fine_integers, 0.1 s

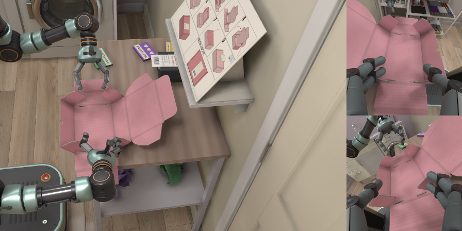R 428 -166 914, 2 94 -33, 93 -14 -34, 82, tips 0 -50 146, 12 49 147, -12 49 147. L 414 86 920, -1 -77 -63, -100 -1 4, 69, tips 0 44 146, 12 -42 146, -12 -43 146. Base. Camera 421 -941 1967, 20 62 -76, 98 -19 10
42757,-16581,91427,-16581,-11165,-8113,8212,0,-5006,14599,1152,4924,14678,-1152,4908,14685,41356,8561,91975,17085,-16619,7734,6930,0,4388,14554,1152,-4237,14636,-1152,-4268,14649,0,0,0

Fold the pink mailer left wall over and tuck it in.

40127,-14583,93053,-17462,-11595,-7653,8265,0,-5039,14596,1152,4971,14675,-1151,4992,14680,41303,11877,90814,16600,-15086,8396,6992,0,4443,14561,1152,-4278,14637,-1151,-4312,14650,24,-7,0
